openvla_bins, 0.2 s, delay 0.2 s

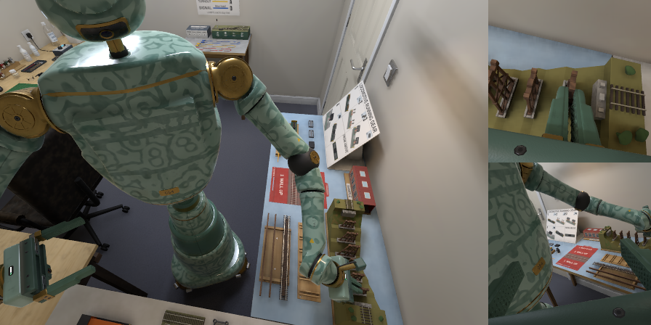R -342 175 479, 84 -38 38, 54 66 -52, 110. L 343 382 691, 74 52 43, -16 75 -64, 5. Base. Camera 1726, -3 -65 -76

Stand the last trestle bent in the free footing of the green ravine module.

128 128 128 128 128 128 255 129 130 130 130 129 127 1 128 128 128
